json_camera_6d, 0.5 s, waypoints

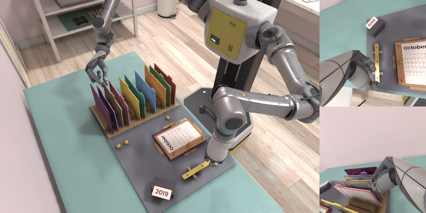R -243 -99 1043, 44 90 -3, -84 40 -36, 0, tips 17 44 133, 18 56 135, 7 47 76, -11 44 68. L 198 155 881, 24 18 95, 35 -93 9, 32, tips 15 -27 134, 25 -75 135, 7 -75 135, -11 -44 71. Base. Camera 853, 1 -67 -75
{"right": {"position": [-0.243, -0.099, 1.043], "rotation": [0.312, -0.184, -0.932, -0.845, 0.395, -0.361], "gripper": 0.000, "thumb": [0.017, 0.044, 0.133], "index": [0.018, 0.056, 0.135], "middle": [0.007, 0.047, 0.076], "ring": [-0.011, 0.044, 0.068]}, "left": {"position": [0.198, 0.155, 0.881], "rotation": [-0.907, -0.310, 0.285, 0.347, -0.934, 0.090], "gripper": 0.032, "thumb": [0.015, -0.027, 0.134], "index": [0.025, -0.075, 0.135], "middle": [0.007, -0.075, 0.135], "ring": [-0.011, -0.044, 0.071]}, "base": [0.000, 0.000, 0.000]}

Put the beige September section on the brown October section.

{"right": {"position": [-0.238, -0.177, 0.954], "rotation": [0.296, -0.185, -0.937, -0.850, 0.397, -0.347], "gripper": 0.000, "thumb": [0.023, 0.085, 0.108], "index": [0.027, 0.016, 0.108], "middle": [0.007, 0.047, 0.071], "ring": [-0.011, 0.045, 0.063]}, "left": {"position": [0.198, 0.155, 0.881], "rotation": [-0.907, -0.309, 0.285, 0.347, -0.934, 0.090], "gripper": 0.032, "thumb": [0.014, -0.026, 0.134], "index": [0.025, -0.075, 0.135], "middle": [0.007, -0.075, 0.135], "ring": [-0.011, -0.044, 0.071]}, "base": [0.000, 0.000, 0.000]}
